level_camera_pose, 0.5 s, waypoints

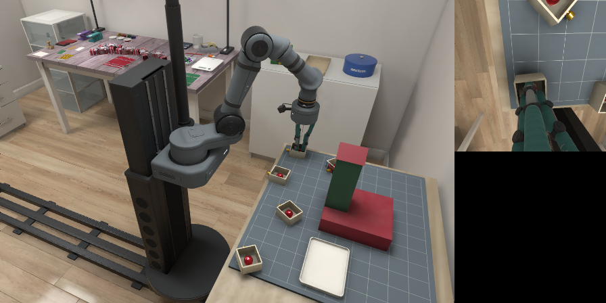R 290 761 1023, 1 100 1, 31 0 -95, 20. Base. Camera 804, 0 61 79, 100 0 0
R572690506501600501531500405020 B500500500

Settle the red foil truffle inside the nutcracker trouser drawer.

R572686506501600501531500405020
